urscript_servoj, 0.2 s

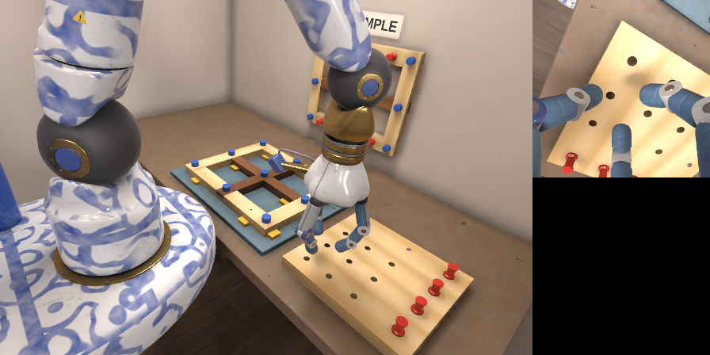R joints 44 11 8 133 -2 38 -34, 317 -187 935, 0 1 -100, 100 0 0, 36, tips 0 -26 146, 22 13 146, -23 13 147. Torso joints 538. Base. Camera -27 -411 1276, 59 63 -51, 75 -65 6
servoj([0.7692, 0.1838, 0.1463, 2.3151, -0.0335, 0.6547, -0.5946])
rq_move(190)
set_thumb([0.000, -0.026, 0.146])
set_index([0.022, 0.013, 0.146])
set_middle([-0.023, 0.013, 0.147])
set_torso([0.538])
set_base([0.000, 0.000, 0.0000])

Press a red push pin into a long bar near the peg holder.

servoj([0.9073, 0.2604, 0.1749, 2.2035, -0.0731, 0.6881, -0.6767])
rq_move(191)
set_middle([-0.023, 0.013, 0.146])
